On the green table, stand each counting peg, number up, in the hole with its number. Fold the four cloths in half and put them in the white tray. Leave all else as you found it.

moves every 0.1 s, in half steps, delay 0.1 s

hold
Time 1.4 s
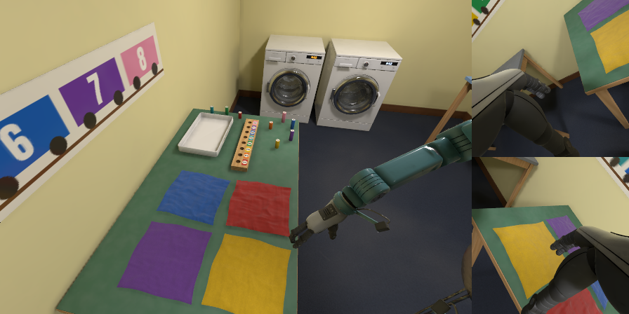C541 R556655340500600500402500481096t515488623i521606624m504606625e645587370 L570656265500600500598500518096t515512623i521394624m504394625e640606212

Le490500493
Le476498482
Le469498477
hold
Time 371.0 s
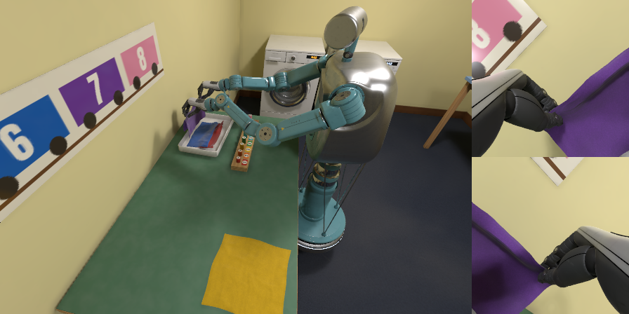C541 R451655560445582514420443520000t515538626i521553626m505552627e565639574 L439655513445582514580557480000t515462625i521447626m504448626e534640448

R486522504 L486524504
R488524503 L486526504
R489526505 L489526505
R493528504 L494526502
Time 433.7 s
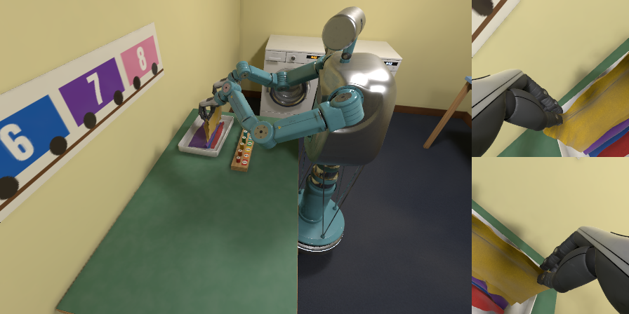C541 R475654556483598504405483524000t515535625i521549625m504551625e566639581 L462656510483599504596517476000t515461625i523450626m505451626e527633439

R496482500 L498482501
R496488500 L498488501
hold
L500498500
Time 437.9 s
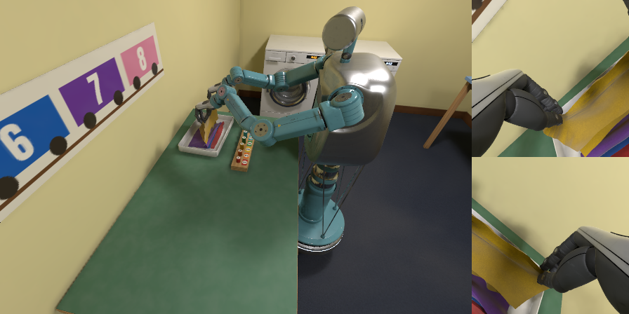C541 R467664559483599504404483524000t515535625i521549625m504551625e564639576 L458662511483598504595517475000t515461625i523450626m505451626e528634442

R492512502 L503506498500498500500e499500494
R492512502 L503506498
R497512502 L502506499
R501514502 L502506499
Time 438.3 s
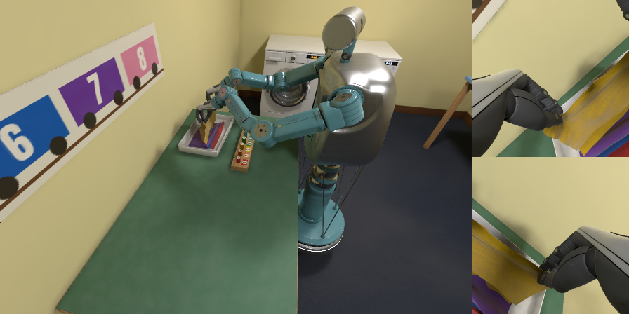C541 R465666559483599504405483524000t515535625i521549625m504551625e563639576 L458664511483598504595518476000t515461625i523450626m505451626e528634441

R504514500 L502506499
R503512501 L502506499
R503508501
hold
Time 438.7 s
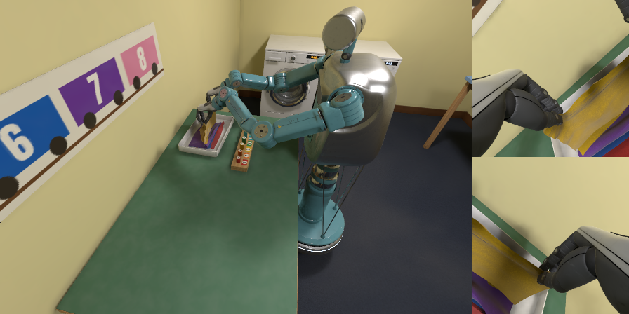C541 R465669559483599504405483524000t515535625i521549625m504551625e564641575 L459665511483598504595518476000t515461625i523450626m505451626e528635441

R500502500 L500500500
hold
hold
hold
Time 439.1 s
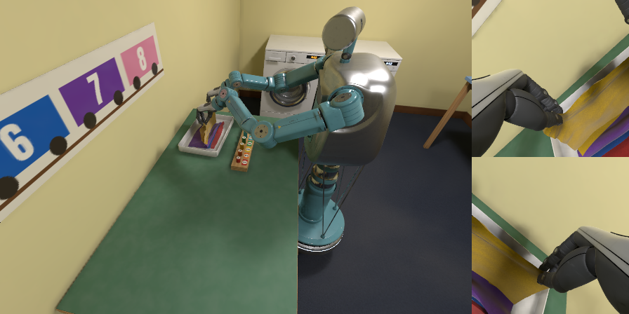C541 R466670559483599504405483524000t515535625i521549625m504551625e564641575 L459665511483598504595518476000t515461625i523450626m505451626e528635441

hold
L497500499
R498502501499500503500 L496502500499500503500
R495504503500500504500 L492504502500500504500
R493506504501500506500 L489508502501502506500
R490506504501500506500 L485510502501502506500
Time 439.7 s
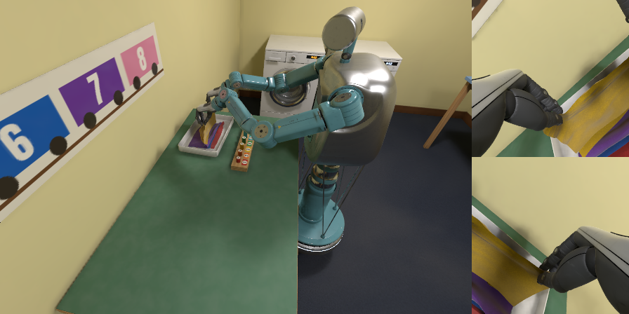C541 R465670559481598504405481524000t515535625i521549625m504551625e565641576 L457666511481598504595520476000t515461625i523450626m505451626e529635442

R488506503501500506500 L483510503502500508500
R486508504502500508500 L483508503502500508500
R488508503502500508500 L483510503502500508500
R488508503502500508500 L483510503502500508500
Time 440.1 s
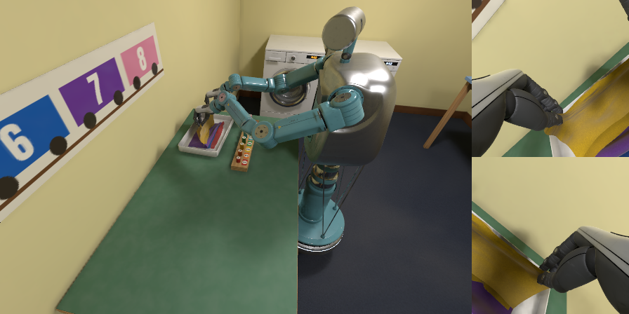C541 R462672560476597506406475524000t515535625i521549625m504551625e565642575 L453668512475597506593526476000t515461625i523450626m505451626e529636442

R488506503502500508500 L483512503502500508500
R489508505502500508500 L484512505501500509500
R489510505502500508500 L486512504501500509500
R490510504502500508500 L486512504502500508500
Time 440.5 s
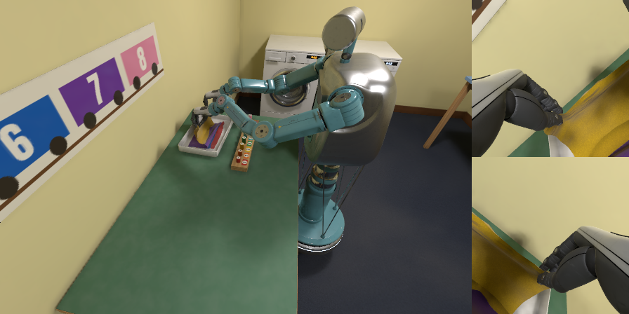C541 R459673561471595507408470524000t515535625i521549625m504551625e565643574 L450670513469595507592531476000t515461625i523450626m505451626e530637444

R489512502502500508500 L486512504502500508500
R489512502501500509500 L488514503502500508500
R490512504500500507500 L488514503502500508500
R490512504501500506500 L485514502502500508500
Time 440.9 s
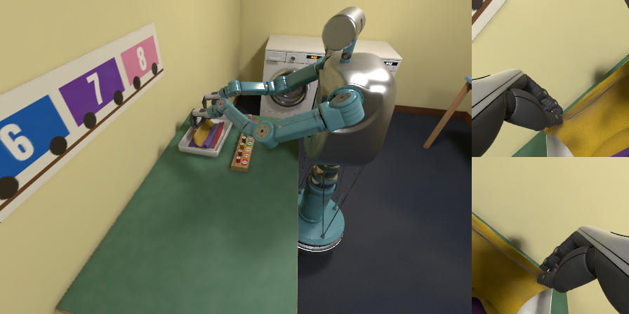C541 R456676561465593508410464523000t515535625i521549625m504551625e566644573 L446673514463593509590538477000t515461625i523450626m505451626e531638446

R489512502502500508500 L485514502502500508500
R489512502502500508500 L488514503502500508500
R490512504502500508500 L488516503501500509500
R490512504502500508500 L488518503501500509500
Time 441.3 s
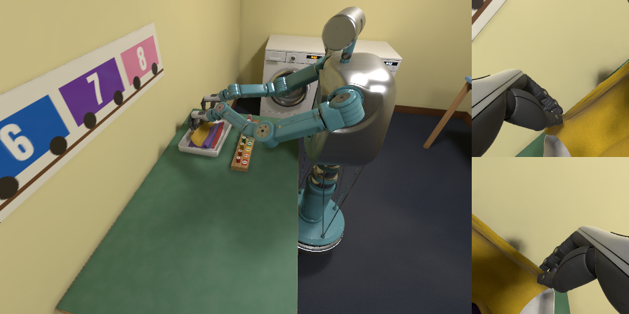C541 R454678562460591510412459523000t515535625i521549625m504551625e566645571 L443676514459591510588543478000t515461625i523450626m505451626e532639447

R490514504502500508500 L489520502502500508500
R490516504502500508500 L491520501502500508500
R492520502502500508500 L491520501502500508500
R492522502501500509500 L490522504502500508500
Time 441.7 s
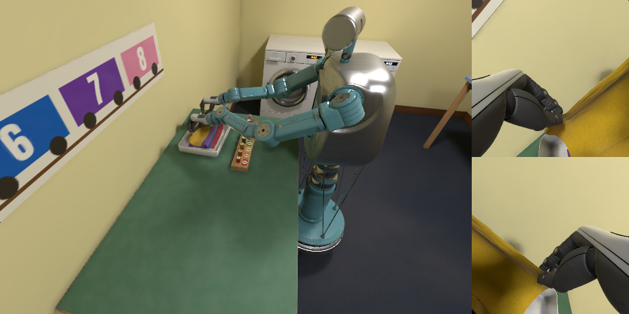C541 R452681562455589511414454522000t515535625i521549625m504551625e566646569 L441680515453588512585548478000t515461625i523450626m505451626e533640450

R492522502501500509500 L492524502501500506500
R492520502502500508500 L492524502501500506500
R494520501501500506500 L494524501501500506500
R494522501501502506500 L496524500500500504500
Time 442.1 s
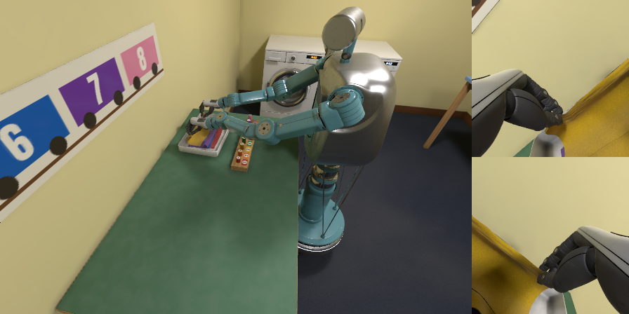C541 R450686563450586512417448521000t515535625i521549625m504551625e565647566 L439685516449585513582552479000t515461625i523450626m505451626e535640454

R496524500 L497524502
R498522501501500502500 L497520499501500502500
R498518501 L498518501e500486519
R500512500501500502500 L500514500e499486517
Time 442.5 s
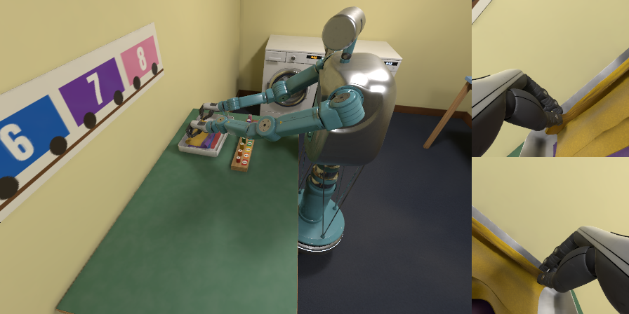C541 R449691563448584513418446521000t515535625i521549625m504551625e564647562 L439691516448584513581554479000t515461625i523450626m505451626e536639460

R500506500 L497506499e501490513
R500504500 Le502496508
hold
hold
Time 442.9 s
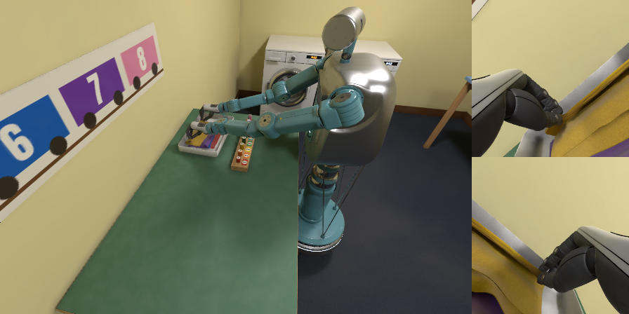C541 R449692563447584513419446521000t515535625i521549625m504551625e564647561 L438691516448584513581554479000t515461625i523450626m505451626e536637462

hold
hold
R500496500 L500496500
R500490500499500498500 L502490499
R503482501500500496500 L501482497499500498500e487502468
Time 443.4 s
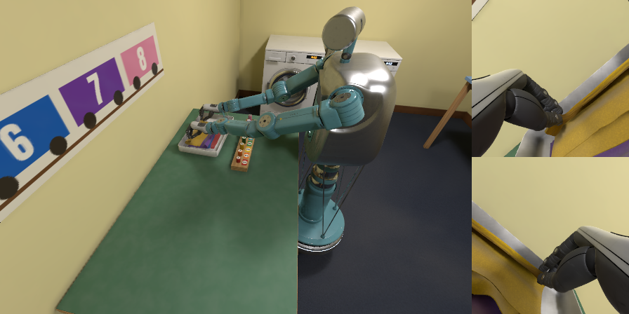C541 R449691563448584513419446521000t515535625i521549625m504551625e564647562 L438690516448584513581554479000t515461625i523450626m505451626e535638460

R504474500499500494500 L504474500499500494500e483498464
R507470500499500494500 L508468498498500492500e483496461
R508466498498498492500 L510466496498500492500
R508464498499498491500e501490528 L508464498498500492500
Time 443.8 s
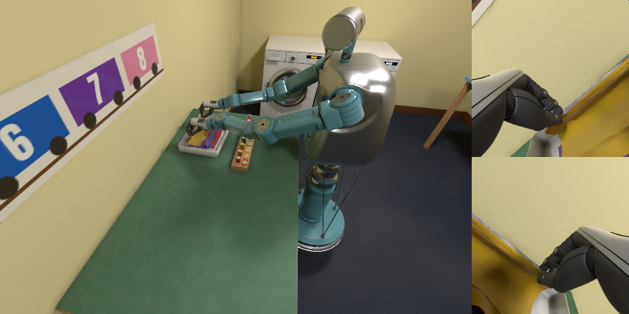C541 R450686563451586512416450522000t515535625i521549625m504551625e565647565 L440685515451586512584550478000t515461625i523450626m505451626e533638454

R508462498499500491500e498488527 L508462498498500489500
R509464499498500492500 L511462498498500489500
R512466497496500490500 L514464496498500489500
R514466496498500489500 L516466495497500488500
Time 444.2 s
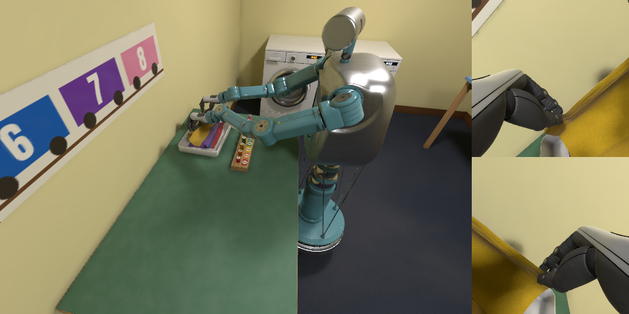C541 R453677562458590510413456522000t515535625i521549625m504551625e565645571 L443676515458590511588543478000t515461625i523450626m505451626e529635447

R517466497498500489500 L515466498497500488500
R517466497497500488500 L514464496495500489500
R517466497497500488500 L516464495495500489500
R515466498496500490500 L516466495497500488500
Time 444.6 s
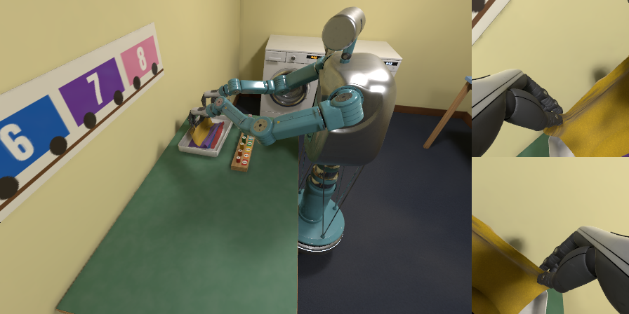C541 R457670561466593509409464523000t515535625i521549625m504551625e565643574 L446669514466594508591534477000t515461625i523450626m505451626e527632444

R514468496496500490500 L514466496497500488500
R516468495497500488500 L517466497497500488500
R517468497497500488500 L518468496498500489500e490478492
R518468496498500489500 L522472494498500492500
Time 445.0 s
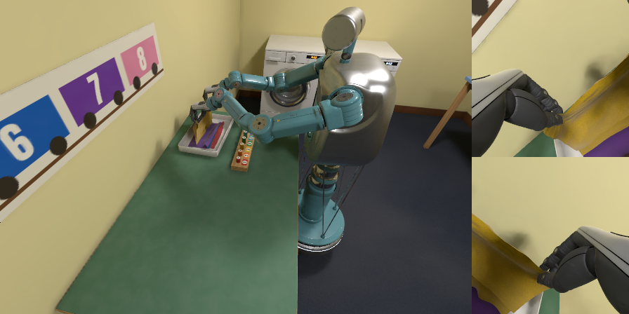C541 R460664560472596507407471523000t515535625i521549625m504551625e564641575 L450663513474596507593527476000t515461625i523450626m505451626e526629443

R520470495498500492500 L526476493498500492500
R523474495498500492500 L528478492498500492500
R525474494498500492500 L529478494499500494500
R526476493499500494500 L530480491499500494500
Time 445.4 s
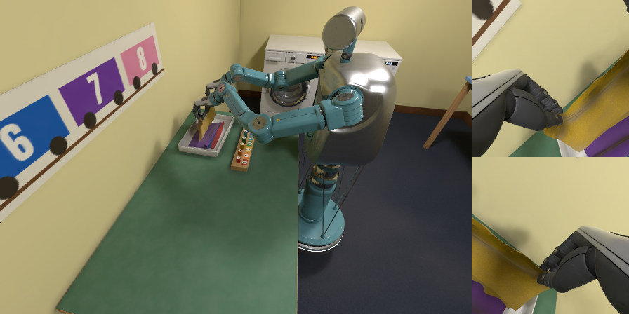C541 R465658559478597505406477524000t515535625i521549625m504551625e564638577 L456657512479598505595521476000t515461625i523450626m505451626e525627440

R528478492499500494500 L531484490499500494500
R531484493499500494500 L534492491
R533490492500500496500 L536502490
R533500492 L534510491
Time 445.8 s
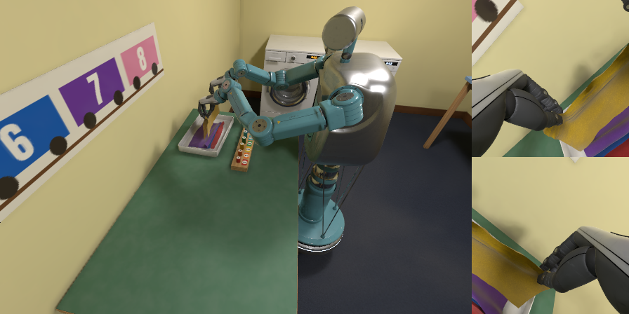C541 R472654557482598504405481524000t515535625i521549625m504551625e564638579 L463655510482598505595519475000t515461625i523450626m505451626e524627436

R531508493 L531516493
R523516495 L518522496499500498500
R512522497499500498500 L508526498
R504520500 L502520499
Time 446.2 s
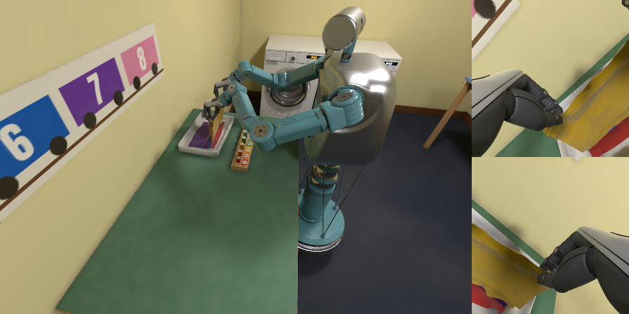C541 R477656556482598504405482524000t515535625i521549625m504551625e568642581 L468658508482598504595518475000t515461625i523450626m505451626e526631433

R501514502 L500512500
L500506500
hold
R500500500
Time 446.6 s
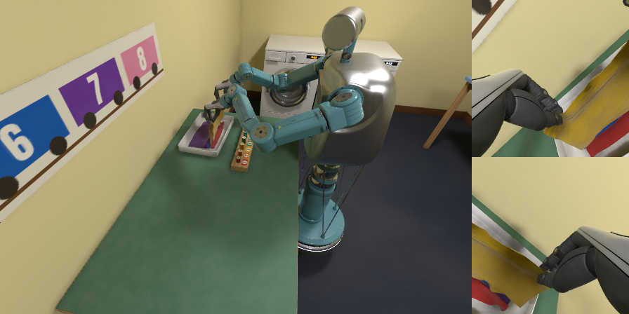C541 R478658556483598504404483524000t515535625i521549625m504551625e569643581 L469661508482598504595518475000t515461625i523450626m505451626e526632433

hold
hold
hold
hold
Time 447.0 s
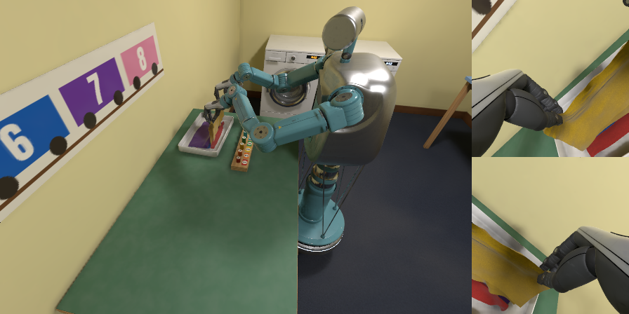C541 R478658556483598504405483524000t515535625i521549625m504551625e569643581 L469661508483598504595518475000t515461625i523450626m505451626e526632433

hold
hold
hold
hold
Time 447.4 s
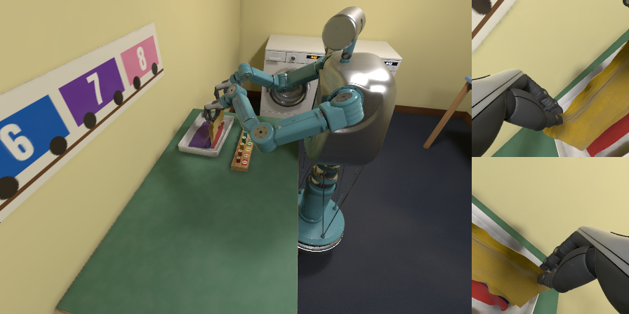C541 R478658556483598504404483524000t515535625i521549625m504551625e569643581 L469661508483598504595518475000t515461625i523450626m505451626e526632433

hold
hold
hold
hold
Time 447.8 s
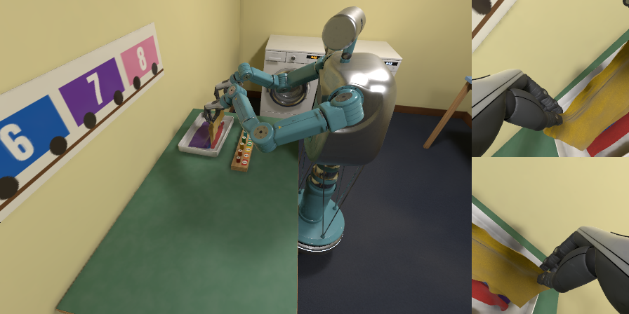C541 R478658556483598504404483524000t515535625i521549625m504551625e569643581 L468661508483598504595518475000t515461625i523450626m505451626e526632433

L500502500
R500504500 L500504500
R500508500 L500506500
R500510500 L499508498
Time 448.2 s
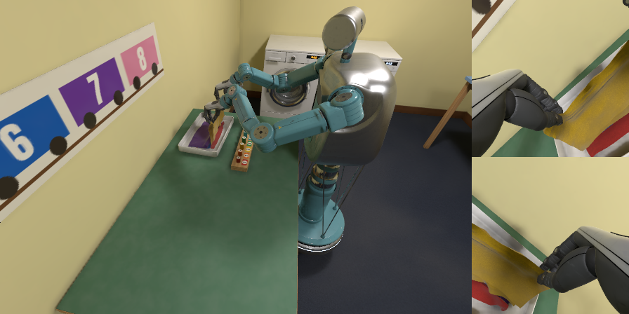C541 R478659556483598504405483524000t515535625i521549625m504551625e569643581 L468661508483598504595518475000t515461625i523450626m505451626e526632433

R497512499e500500504 L497512499
R497514499 L497512499500498500500
R497514502 L498512501
R497514502 L498512501
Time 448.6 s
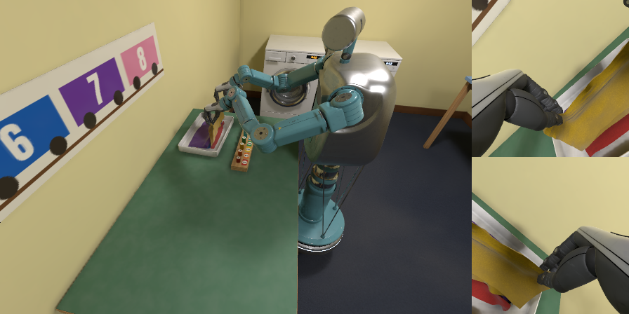C541 R477661556483598504404483524000t515535625i521549625m504551625e569644581 L468664508483598504595518476000t515461625i523450626m505451626e527633433

R494514501502502499500 L496510500499500498500
R491512501 L494508501
R489510502 L491506501
R489510505 L489506502
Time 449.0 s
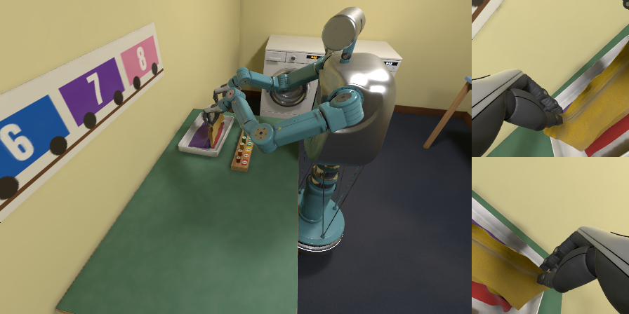C541 R476664556484599505405483525000t515535625i521549625m504551625e569644580 L467666508483599504596517476000t515461625i523450626m505451626e527634434

R490510504 L488506503
R490510504 L489506502
R496512500 L496508500
R502512499 L502508499
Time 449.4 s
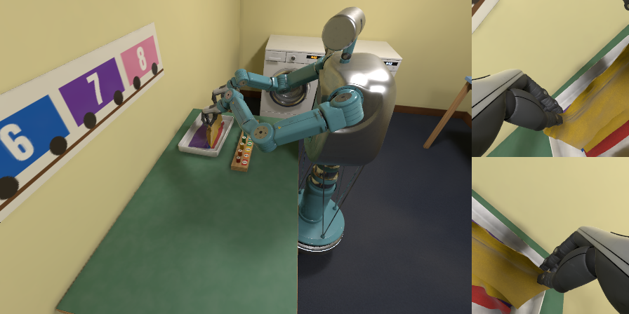C541 R474666557484599505405483525000t515535625i521549625m504551625e568644579 L465667509483599504596517476000t515461625i523450626m505451626e527634435

R504514500 L504510500
R504514500 L506510499
R504514500 L504512500
R503512498 L503510498
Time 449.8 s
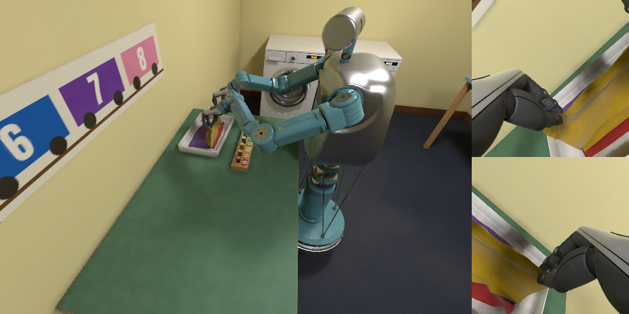C541 R474669557483599505405483525000t515535625i521549625m504551625e569645579 L466669509483599504596517476000t515461625i523450626m505451626e528635435

R502508499 L502506499
R500504500 L500504500
hold
hold
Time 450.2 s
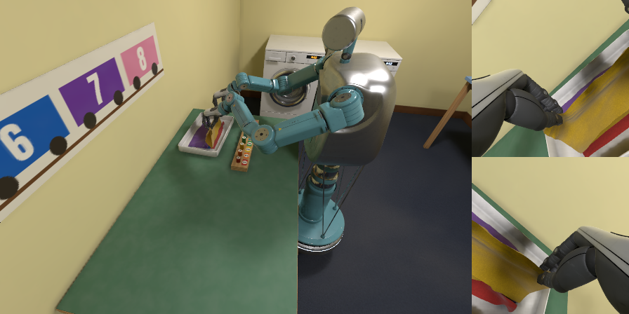C541 R475671557483599505405483525000t515535625i521549625m504551625e570646579 L466671509483599504596517476000t515461625i523450626m505451626e528636434

hold
hold
hold
hold
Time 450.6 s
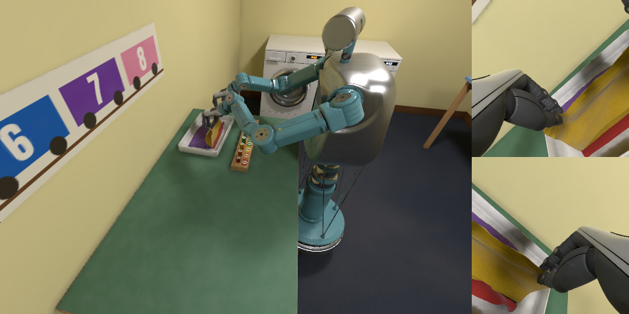C541 R475671557483599505405483525000t515535625i521549625m504551625e570646579 L466671509483599504596517476000t515461625i523450626m505451626e528636434

hold
hold
R498502501 L497502499
R497504502 L496504500
R494508501499498498500 L494506501501500497500
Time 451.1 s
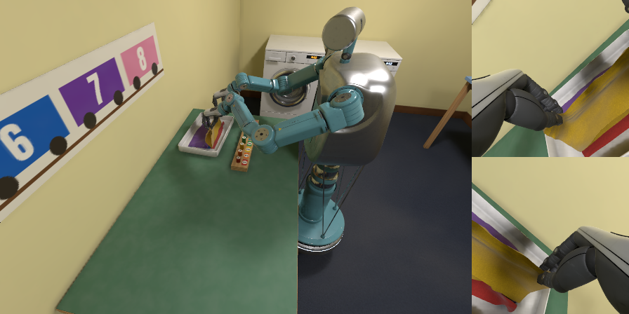C541 R474671557484599505405483525000t515535625i521549625m504551625e570646579 L466671509483599504596517476000t515461625i523450626m505451626e528636434

R492510502498498497500 L491508501
R489512505497500495500 L488512503500502496500
R488512503499500494500 L486514504
R486514504500500496500 L483514503500500496500
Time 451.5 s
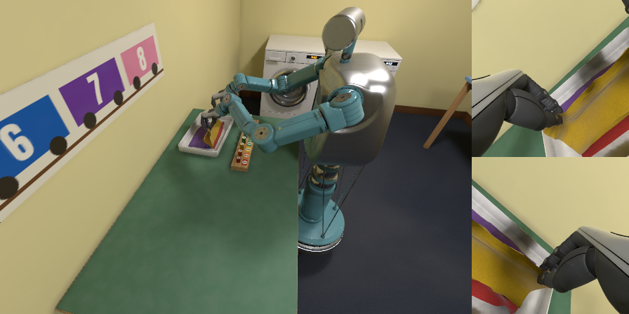C541 R472674557487599503404487524000t515535625i521549625m504551625e568645577 L463674509486599504596514475000t515461625i523450626m505451626e528635437

R486514504500500496500 L483514503500500496500
R486514504498500497500 L486514504498500497500
R486512504498500497500 L486514504498500497500
R486512504500500496500 L486514504500500496500
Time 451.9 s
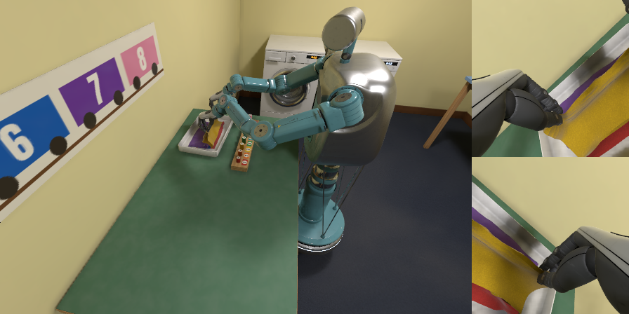C541 R469677558490599502404490524000t515535625i521549625m504551625e566643575 L460677510489599503596511475000t515461625i523450626m505451626e528634440

R486512504500500496500 L484512505500500496500
R486514504500500496500 L483512503500500496500
R484514505500500496500 L486514504498500497500
R486514504498500497500 L486516504498500497500
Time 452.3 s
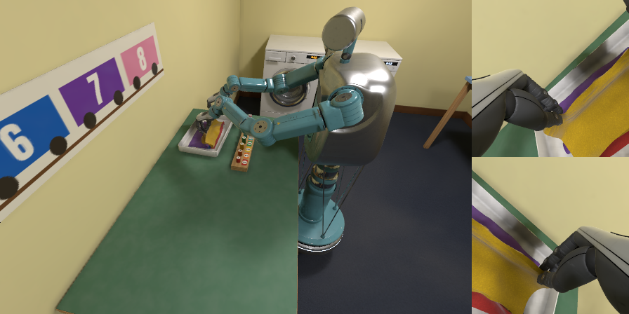C541 R466680559494600502403494524000t515535625i521549625m504551625e563641572 L457680511493600502597507475000t515461625i523450626m505451626e528633445

R488514503497500495500i499491496 L486516504499500494500
R489514502499500494500 L486514504499500494500
R491514501499500494500 L488514503499500494500
R492514502499500494500 L489514502499500494500
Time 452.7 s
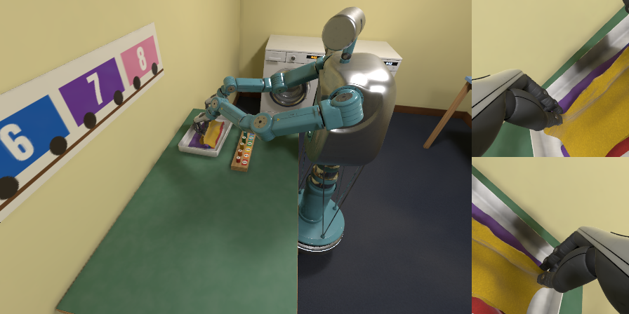C541 R464682559497600500403497524000t515535625i522549625m504551625e561638570 L454683512497600501597503475000t515461625i523450626m505451626e528631449

R492516502499500494500 L492514502499500494500
R492516502500500496500 L492514502499500494500
R492518502500500496500 L492516502499500494500
R494518501t501516495 L495518503
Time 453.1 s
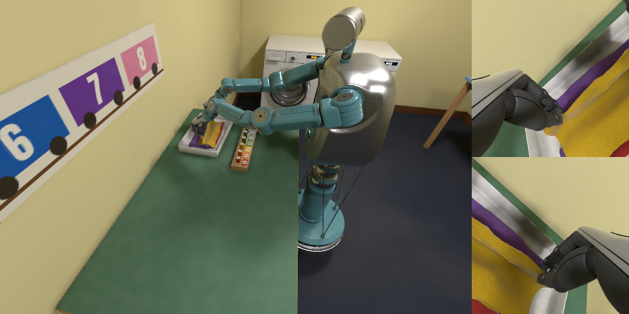C541 R462687560502600499403502524000t515536625i522549625m504551625e557634565 L453686512503600500597497475000t515461625i523450626m505451626e529627458

R496518500499500498500 L497518502
R497518499 L497518499e503488520
R498514501 L497514499e501484521
R498510501 L498510501e504490518
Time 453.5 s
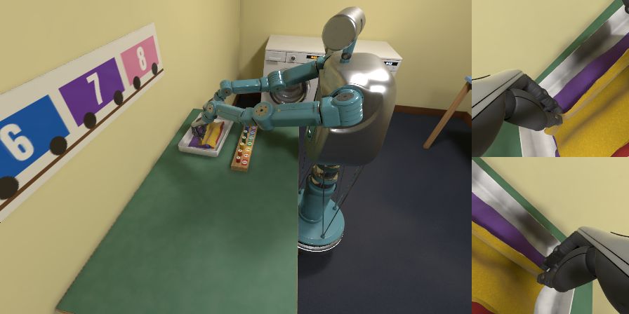C541 R462690560503600499403503524000t515536625i522549625m504551625e556633563 L452690512503600500597497475000t515461625i523450626m505451626e530625462

Le503496512
R500502500 L500504500e500498507
R500500500 Le500500504
L500500500e499500503
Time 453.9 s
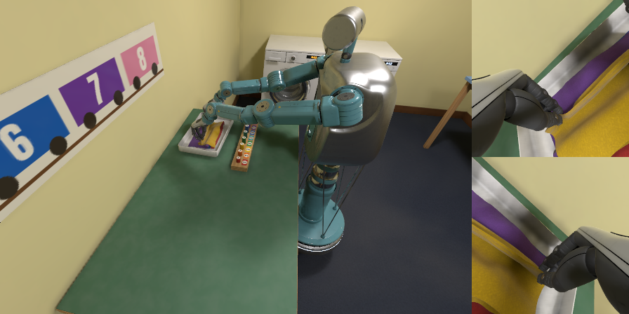C541 R462691560503600499403503524000t515536625i522549625m504551625e556632562 L452691512503600500597497475000t515461625i523450626m505451626e531624464

Le498500501
hold
hold
R498500501501500506500 L496500500500500504500
R497500502505502511500 L494502501501500509500
